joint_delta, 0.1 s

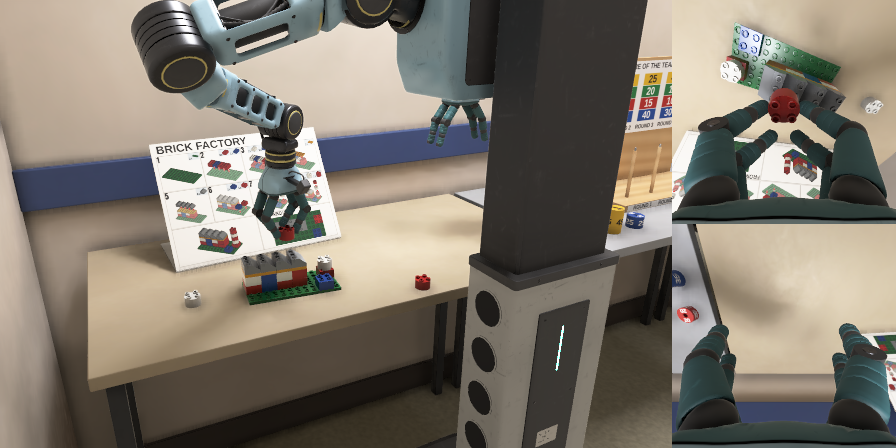R joints 42 54 -56 127 -115 100 153, 367 -186 257, 0 0 -100, 0 100 0, 112, tips 19 -66 131, 19 66 131, -19 66 131, -19 -66 131. L joints 7 79 -51 129 46 -64 -21, 298 300 131, 9 1 -100, -22 97 -1, 28, tips 18 22 131, 19 -22 131, -19 -15 129, -19 15 129. Torso joints 812. Base. Camera -667 616 510, 85 -39 -35, -42 -91 -2

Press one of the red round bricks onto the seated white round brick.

L528380465487434429395485t500497499i500506498m500500500r500500500 B500500500
